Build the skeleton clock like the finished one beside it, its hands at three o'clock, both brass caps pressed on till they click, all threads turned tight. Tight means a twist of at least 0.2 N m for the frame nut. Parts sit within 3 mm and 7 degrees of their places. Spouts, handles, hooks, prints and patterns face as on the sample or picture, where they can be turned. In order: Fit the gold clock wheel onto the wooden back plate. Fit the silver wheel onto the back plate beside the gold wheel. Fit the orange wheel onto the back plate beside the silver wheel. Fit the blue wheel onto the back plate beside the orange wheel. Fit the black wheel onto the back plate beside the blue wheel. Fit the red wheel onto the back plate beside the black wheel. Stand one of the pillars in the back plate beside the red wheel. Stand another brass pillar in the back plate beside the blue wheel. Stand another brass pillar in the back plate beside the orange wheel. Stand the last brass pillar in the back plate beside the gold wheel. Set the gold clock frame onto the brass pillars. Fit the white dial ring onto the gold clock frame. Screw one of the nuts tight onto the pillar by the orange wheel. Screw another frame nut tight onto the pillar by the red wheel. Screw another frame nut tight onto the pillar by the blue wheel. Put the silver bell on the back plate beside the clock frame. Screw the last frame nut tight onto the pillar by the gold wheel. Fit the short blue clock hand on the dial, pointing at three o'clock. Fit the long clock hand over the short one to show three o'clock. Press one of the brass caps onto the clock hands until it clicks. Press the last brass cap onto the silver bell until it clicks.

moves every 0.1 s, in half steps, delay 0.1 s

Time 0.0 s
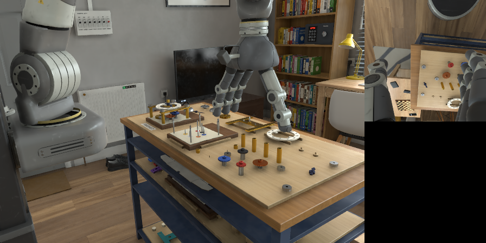C517 R538545412500600500445500584152t500408676i530590678m500590678r470590678e452427412

hold
Ri500503499r500503499
Ri500513494r500513494
Ri500520490r500520490
Ri500528482r500528482
Ri500522485r500522485
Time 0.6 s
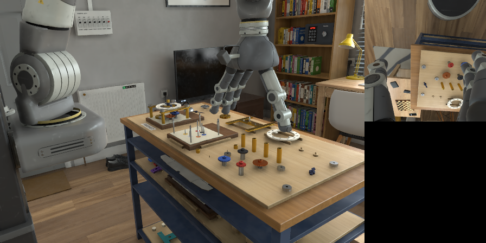C517 R538545412500600500445500584152t500408676i530605672m500590678r470605672e452427412

Ri500515489r500515489
Ri500508494r500508494
hold
hold
B500500503
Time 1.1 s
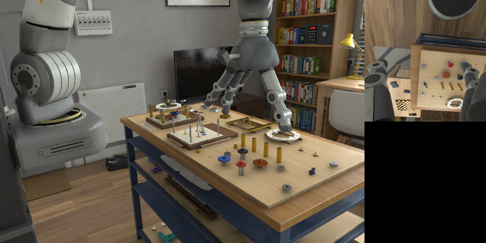C517 R538545412500600500445500584152t500407676i530624658m500590678r470624658e452427412

B500500510
B500500521
B500500531
R499500503 B500500541
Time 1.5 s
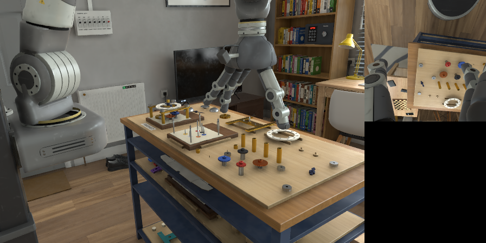C517 R538545418500600500442500581152t500407676i530623658m500590678r470623658e452427413

B500500549
B500500557
B500500563
R499500503 B500500569
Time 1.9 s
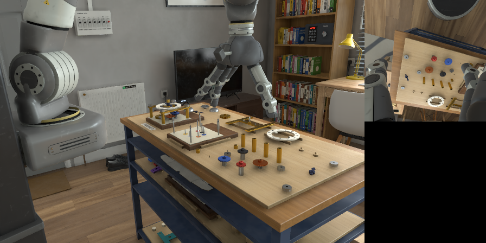C517 R535545439500600500430500571152t500407676i530623658m500590678r470623658e451427420

B500500573
B500500577
B500500579
B500500579
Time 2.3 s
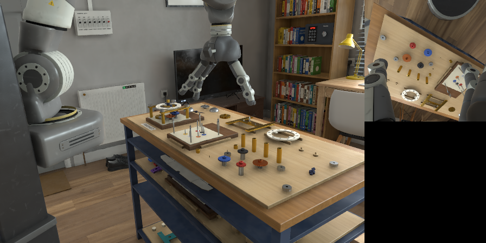C517 R526545468500600500415500553152t500407676i530623658m500590678r470623658e448427430

B500500578
B500500576
B500500572
B500500567
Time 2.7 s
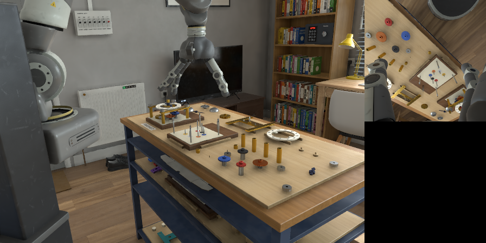C517 R507545497500600500404500529152t500407676i530623658m500590678r470623658e441427442

B500500561
B500500554
B500500546
R502500499 B500500537
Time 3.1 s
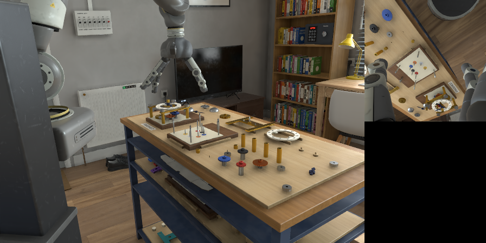C517 R491545513500600500401500513152t500407676i530623658m500590678r470623658e436427447

B500500527
B500500517
R503498498 B500500508
B506500509
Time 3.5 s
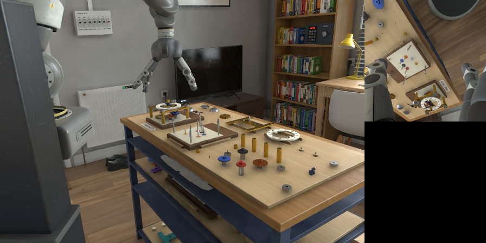C517 R485545517500600500400500507152t500407676i530623658m500590678r470623658e434427449

B517501521
R496502505 B530501538
B540502550
B548503560
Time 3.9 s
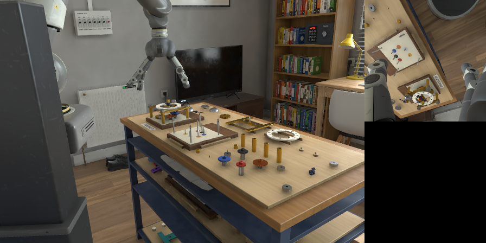C517 R474545537500600500400500496152t500407676i530623658m500590678r470623658e430427463

R498500501 B553503566
B554503567
B551503565
B546503558
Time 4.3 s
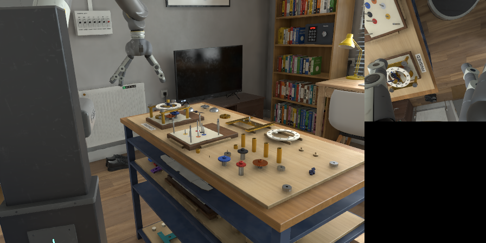C517 R446545571500600500403500476152t500407676i530623658m500590678r470623658e418427490

R501498497 B537502546
B526501532
B513501516
R506498494 B505501502
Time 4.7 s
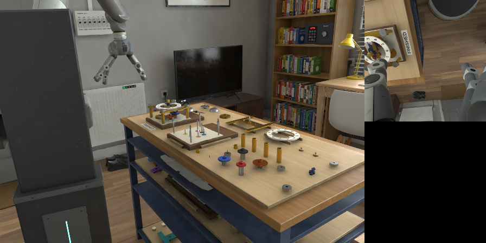C517 R430545587500600500406500466152t500407676i530623658m500590678r470623658e411427502

B503501490
B507501478
B512500467
R501500502 B515500456
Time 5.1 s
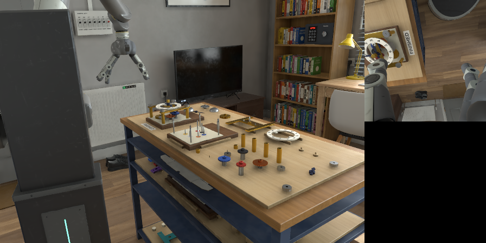C517 R436545587500600500404500472152t500407676i530623658m500590678r470623658e412427505

R503500501 B518500447
B521499439
B524499431
R503502501 B525499425
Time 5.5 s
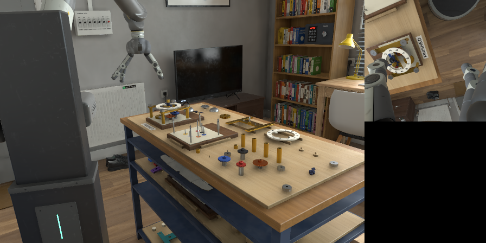C517 R453545588500600500401500486152t500407676i530623658m500590678r470623658e416427509

B527498421
B528498418
B528498418
B527498419
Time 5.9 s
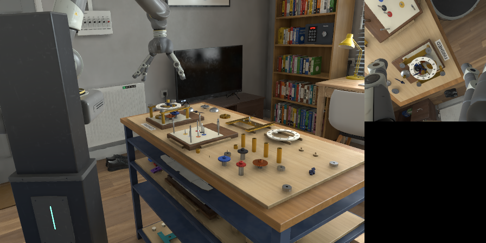C517 R479545584500600500400500509152t500407676i530623658m500590678r470623658e424427516

B527498421
B526498425
B523498431
B521498439
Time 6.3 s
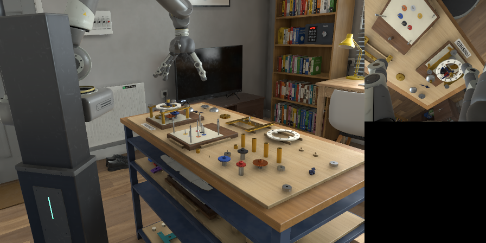C517 R505545572500600500406500534152t500407676i530623658m500590678r470623658e436427520

R499498498 B518499449
B515499459
B511499468
R498500501 B508499479
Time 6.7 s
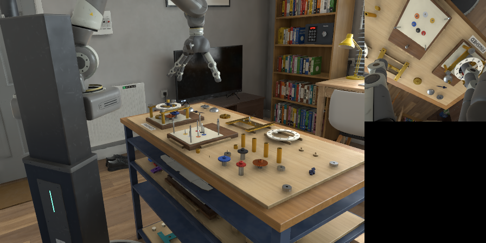C517 R517545564500600500411500545152t500407676i530623658m500590678r470623658e441427521

B504499491
R497500502
hold
hold
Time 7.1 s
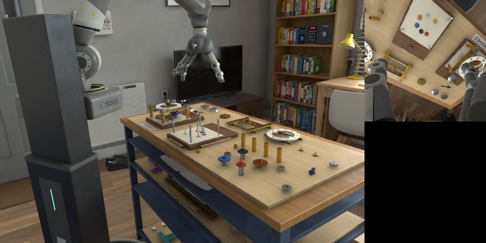C517 R519545562500600500412500548152t500407676i530623658m500590678r470623658e443427522

hold
R507508512t500502500m500499500 B500500500
R513518525500502500500t500510500m500490500
R523532542500504500500t500512500m500488500
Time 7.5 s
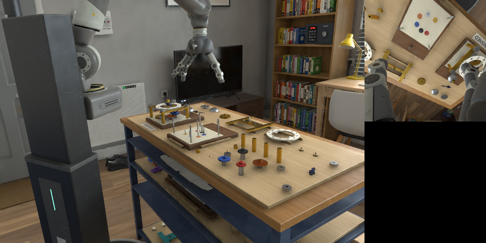C517 R519546564500600500412500548152t500409676i530623658m500589678r470623658e444427522

R533544557500506500500t500511499m500489499
R542556573500508500500t500509499m500490499
R549564583500508500500t500507500m500489500
R549566587502508499500t500507500m500488500
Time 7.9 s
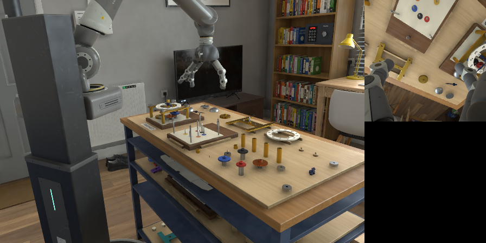C517 R527557578499600499415500552129t500422676i530623658m500574678r470623658e457434529

R550566589501508497500t500507500m500488500
R550566589501508497500t500507500m500488500
R550568589502508499500t500507500m500488500
R551568586502508499500t500508499m500488500
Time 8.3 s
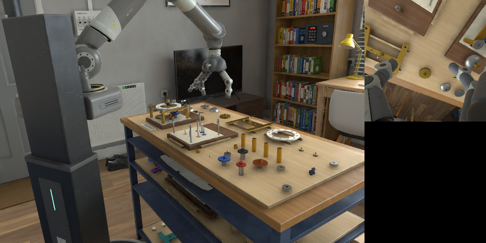C517 R538571597499600499418500558107t500430676i530623658m500560678r470623658e472449542

R549566583502508496500t500509500m500488500
R543560577502508496500t500509500m500488500
R536554567501506497500t500509500m500488500
R529548550502504499500t500510500m500490500
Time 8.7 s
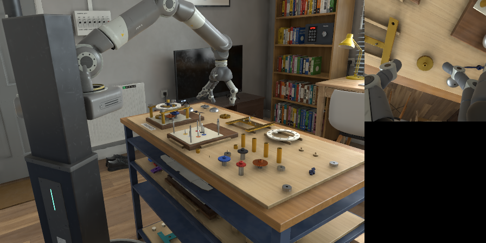C517 R549587616499600499422500563081t500440676i530623658m500544678r470623658e484474558

R522542536503504498500t500510500m500495500
R513530520t500510500m500496500
R506520510t500511500m500498500
R502510503t500512500
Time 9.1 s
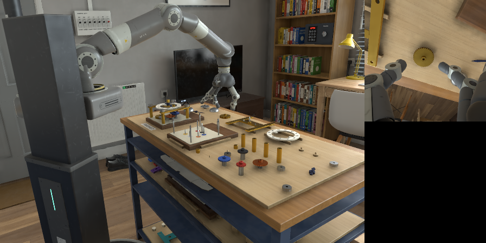C517 R552594621500600500423500564066t500449676i530623658m500538678r470623658e486482562

Rt500502499i500501499m500495499r500501499
Rt500511498i500498501m500481495r500498501
Rt500501500i500501499m500499500r500501499
R500502500t500509499i500499501m500492499r500499501
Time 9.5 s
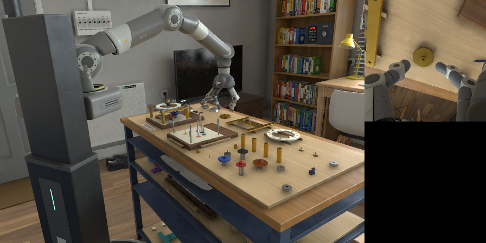C517 R553595622500600500423500564046t500458675i530621661m500528676r470621661e486483562

R502510499t500504501i500505495m500500503r500505495
R502522499m500498501
R502530499t500504500i500504496m500498501r500504496
R500534500t500505500m500496500
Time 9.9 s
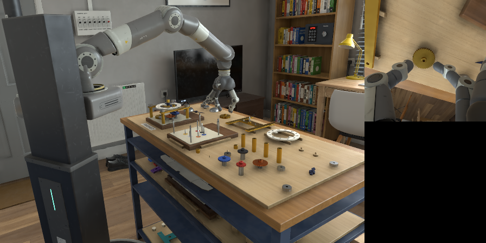C517 R553598621500600500423500564041t500463676i530620661m500527678r470620661e487484562

R500524500t500505500
R500512500t500505500m500496500
R500506500t500505500m500496500
Rt500505500
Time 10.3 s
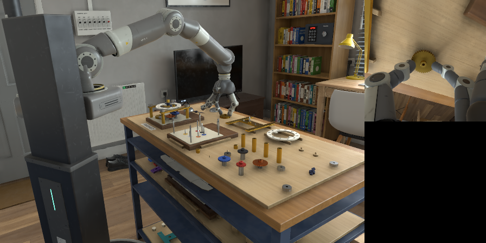C517 R553602622500600501423500564031t500469676i530621661m500523678r470620661e487487563

Rt500505500m500496500
Rt500499500
Rt500499500m500497501
Rm500497501
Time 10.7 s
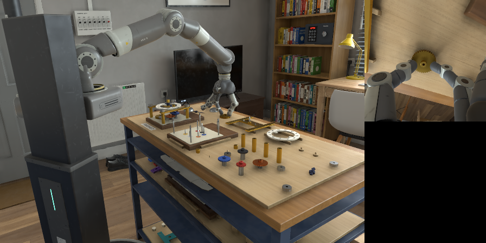C517 R553602622500600501423499564027t500470676i530621661m500520677r470621661e487487563

Rm500497501
R501506497m500496501
Rm500495500
Rm500495500
Rm500495500
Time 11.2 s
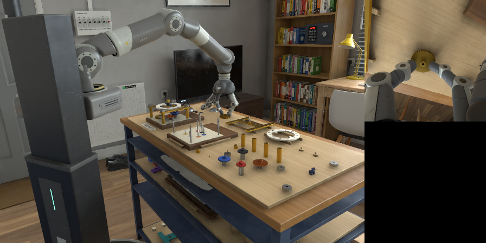C517 R553602622500600501423499564023t500469676i530621661m500516678r470621661e487487563

Ri500504496m500495500
hold
Rm500496501
Rm500496501
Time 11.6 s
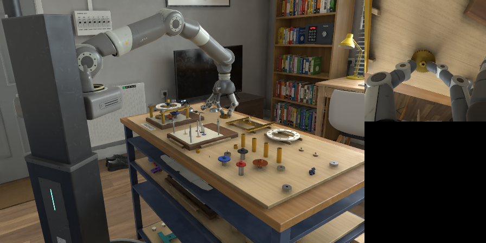C517 R553602622500600501423499564019t500469676i530620661m500511678r470621661e487487563

hold
R500502500500500500500t500504499m500496498r500504497
Rt500509497i500502499m500488494r500501499
R502502499t500506499i500499500m500494497r500499501
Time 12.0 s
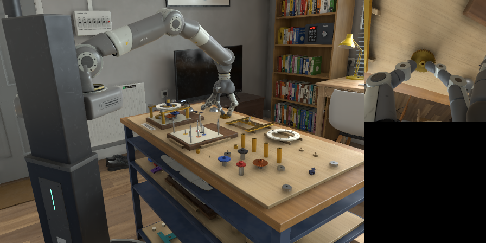C517 R553602622500600501423499564017t500470676i530620661m500510678r470622660e487487563

Rt500505499r500497503
Rt500502500i500497502m500498500r500496503
Rt500502500i500496503r500498502
Ri500497503
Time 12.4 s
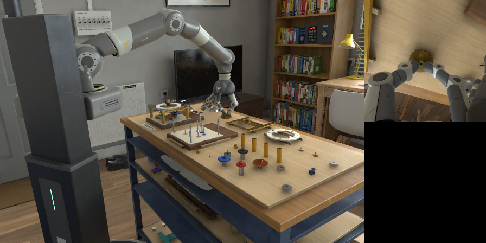C517 R553602622500600501423499564006t500475675i530618662m500504676r470618662e487487563

R499502498t500501500i500500499m500500499r500502499
R501504497498500501500t500499500i500502498m500501500
R501504497t500497500m500503500
R499504498t500495500m500504500
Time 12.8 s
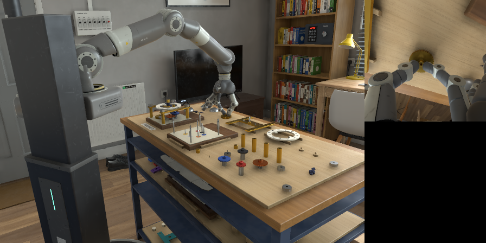C517 R553602622500600500423500564006t500475675i530617663m500505676r470619662e487487563

Rt500494500m500505500
Rt500484501i500504497m500522502r500504496
Rt500482501i500505496m500522502r500505496
Rt500481501i500505496
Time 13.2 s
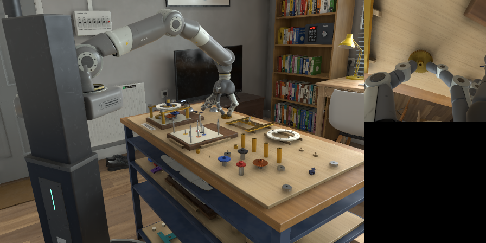C517 R553602621500600500423500564025t500468674i530619661m500517677r470618663e487487563

Rt500485501i500504497m500509501
R501498502t500498501r500505496
R500482500t500507501r500504496
R500468500t500511500
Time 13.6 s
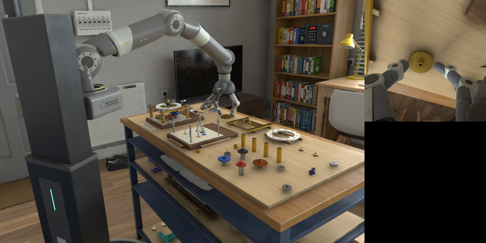C517 R553602621499600500423500564052t500454676i530624657m500530678r470622659e487488563

R500466500t500511500m500501500
R500474500t500508500
R500486500
hold
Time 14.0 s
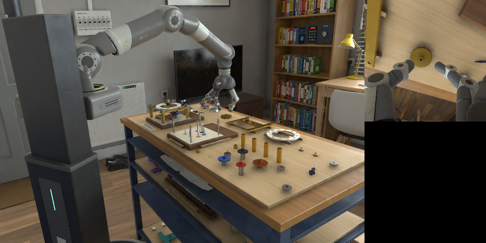C517 R553595621500600500423500564042t500465676i530624657m500530678r470625657e486484562

hold
hold
R500486500499502498500t500494500m500507500
R500476500499504498500
R498490501t500494500
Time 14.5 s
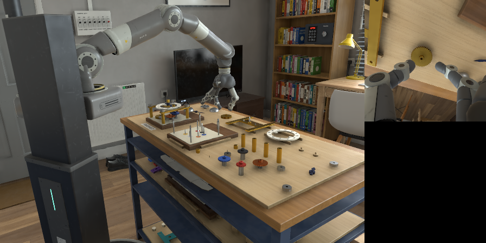C517 R553593621500600500424500565045t500465676i530624657m500533678r470625657e486483562

R498512501m500502500
R501516502
hold
hold
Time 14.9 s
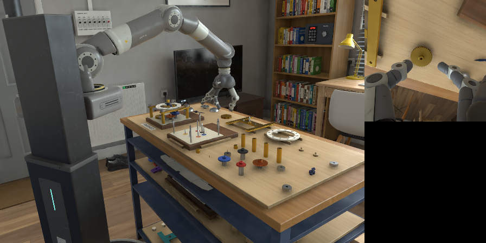C517 R553595622500600500425500566053t500461676i530624657m500537678r470625657e486483563

hold
R504512495t500505500m500496500
R506522491m500495500
R506532491t500505500m500495500
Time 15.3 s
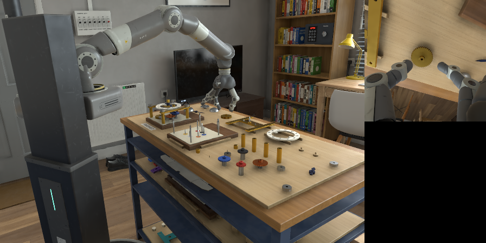C517 R554597621500600500424500566048t500463676i530624657m500535678r470625657e487485563

R504534495t500505500m500495500
R502524499t500505500m500495500
R500512500t500505500m500495500
Rt500505500m500495500
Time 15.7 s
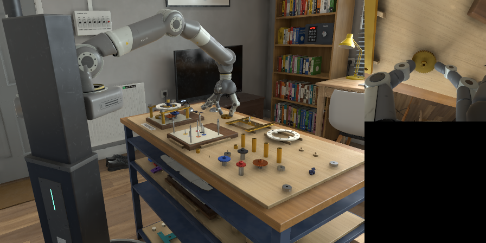C517 R554602620500600500425500566038t500468676i530624657m500530678r470625657e488488563

R500502500t500505500m500495500
Rt500505500m500495500
Rt500501500m500495500
Rt500505498i500499501m500492497r500498502
Rt500511496i500493506m500484494r500494505
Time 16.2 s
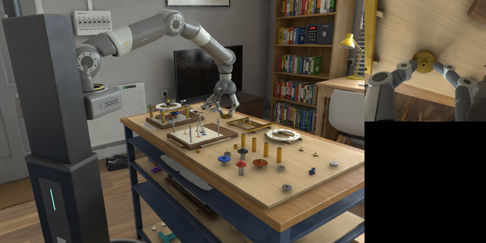C517 R554602620500600500424500566033t500471676i530624657m500527679r470625657e488488563

Rt500516494m500477491r500493506
Ri500492506r500492506
R500500500i500492506r500492506
R500486500i500492506r500492506
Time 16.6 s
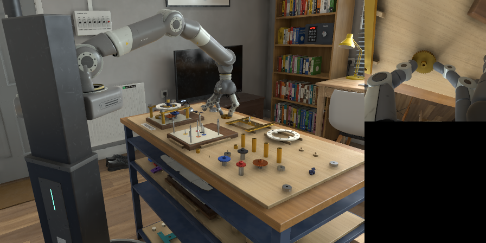C517 R554602620500600500424500566033t500471676i530616664m500527678r470617663e488488563

R499466498i500492505r500492505
R494438490502504499500i500492505r500492505
R483420476500508500500i500492505r500492505
R462416450500518500500i500492505r500492505
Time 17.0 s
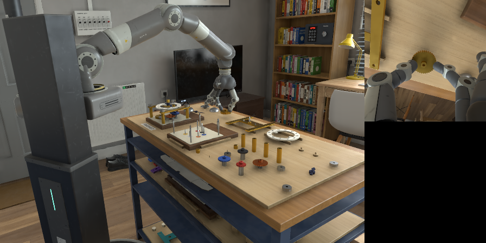C517 R553591618501600500426500568033t500471676i530606671m500527678r470606670e485478560

R444426429501526502500i500492505r500492505
R431444411499530503500i500494503r500492504
R426462402498534501500
R425476401498536501500
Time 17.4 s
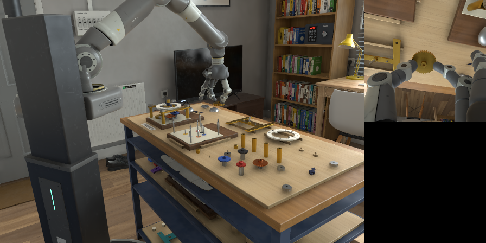C517 R539578600501600501443500582033t500471676i530598675m500527678r470597675e474454548

R425478401499536503500i500498501r500497501
R424480399499536503500
R424480399498536501500
R422480400498536501500
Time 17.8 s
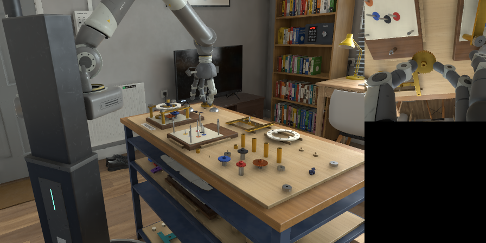C517 R524575580501600501465500594033t500471676i530596676m500527678r470595676e464442540

R423482402499534503500
R425496401499534503500
R430514405497534502500
R441540423497528502500
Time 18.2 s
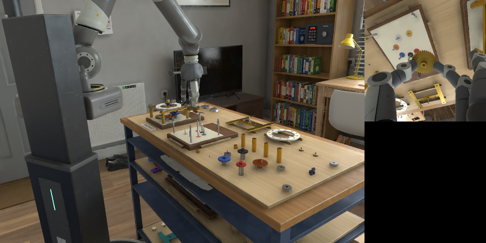C517 R507573559501600501490499600033t500471676i530596676m500527678r470594676e449431530

R458558444499520503500
R476564465499512503500
R490558483498506501500
R495542496
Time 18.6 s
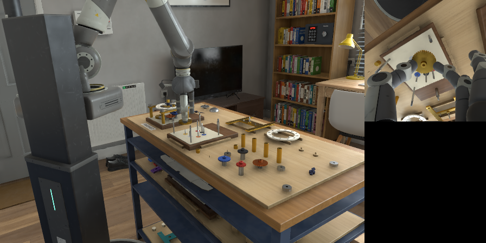C517 R499585548500600500504500600033t500471676i530596676m500527678r470594676e451431528

R497526499
R499510498
hold
hold
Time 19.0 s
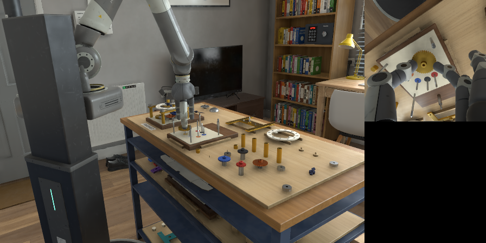C517 R499590547500600500505500600033t500471676i530596676m500527678r470594676e456434530

R500500500
R500504500501500497500
R500508500
R498508501
R500508500
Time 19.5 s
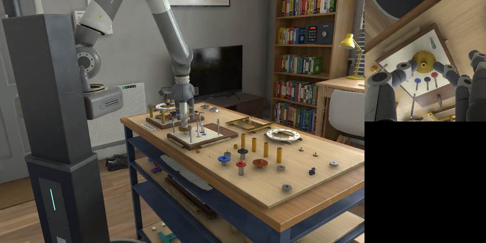C517 R499592547501600500505500600033t500471676i530596676m500527678r470594676e456434531

R500508500
R500508500
R500508500
R500508500
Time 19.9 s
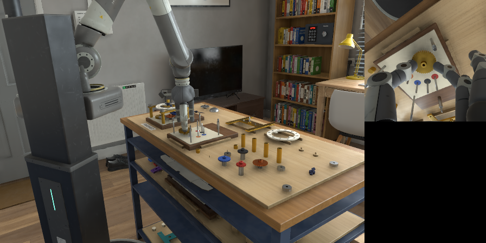C517 R499594547501600500505500600033t500471676i530596676m500527678r470594676e458435531

R500508500
R500506500
R500506500
R500508500
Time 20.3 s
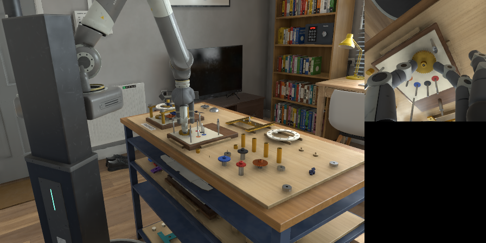C517 R499596547501600500505500600033t500471676i530596676m500527678r470594676e460437532

hold
R500498500
hold
hold
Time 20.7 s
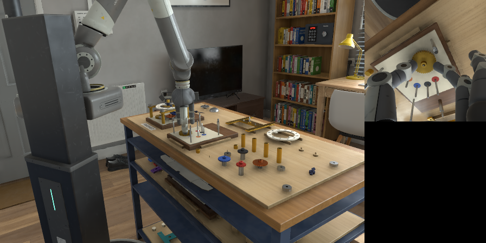C517 R499596547501600500505500600033t500471676i530596676m500527678r470594676e460437532

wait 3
R500500500i500499500
Rt500511496i500505497m500482494r500506497
Rt500501499i500516491m500495498r500516491
Rt500493500i500522486m500506500r500523487
Rt500491500i500520486m500509500r500519488
Rt500490500i500515488m500510500r500514490
